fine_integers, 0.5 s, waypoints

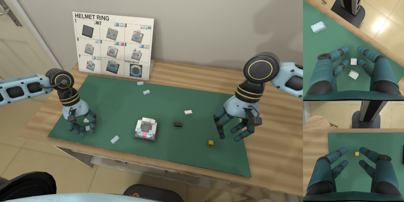R 353 -203 931, -37 1 -93, 1 100 1, 27, tips 19 -22 131, 19 21 131, -19 22 131, -19 -22 131. L 318 316 837, -32 -20 -93, -53 85 0, 18, tips 19 17 131, 19 -18 131, -19 -18 131, -19 18 131. Base. Head 10 53. Camera 125 13 1358, 59 10 -80, 17 -98 0
35324,-20278,93096,-146,-27612,-104,2682,1856,-2156,13109,1857,2146,13116,-1857,2185,13118,-1857,-2179,13080,31830,31599,83727,7661,-26549,1493,1849,1858,1685,13147,1857,-1784,13109,-1857,-1773,13106,-1857,1823,13123,0,0,0,1749,9320

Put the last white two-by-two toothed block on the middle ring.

35347,-20267,93081,-141,-27613,-127,2694,1856,-2204,13126,1857,2161,13117,-1857,2259,13124,-1857,-2186,13074,31875,31666,83090,7479,-26667,1478,0,1858,560,13151,1857,-884,13109,-1857,-1402,13080,-1857,1452,13135,-2,-3,-3,1769,9319
